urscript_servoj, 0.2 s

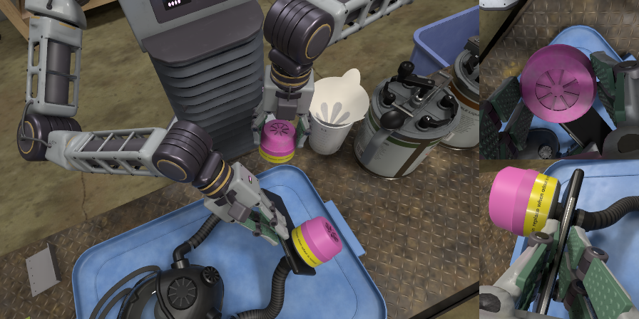R joints 46 34 -45 105 -131 70 60, 669 -64 164, 53 43 -73, -2 -86 -52, 12. L joints 85 33 -78 106 -91 93 44, 509 26 212, 2 -11 -99, 48 87 -9, 73. Torso joints 241. Camera 815 -145 720, -48 13 -87, 40 91 -9
servoj([0.8024, 0.5863, -0.7801, 1.8246, -2.2851, 1.2149, 1.0480]) # right
rq_move(229) # right
servoj([1.4882, 0.5726, -1.3677, 1.8575, -1.5881, 1.6235, 0.7754]) # left
rq_move(89) # left
set_torso([0.241])

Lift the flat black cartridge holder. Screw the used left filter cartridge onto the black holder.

servoj([0.7288, 0.6354, -0.7007, 1.8528, -2.1976, 1.1068, 1.0296]) # right
rq_move(255) # right
servoj([1.4903, 0.5714, -1.3373, 1.8137, -1.5602, 1.5763, 1.1331]) # left
rq_move(111) # left
set_torso([0.240])
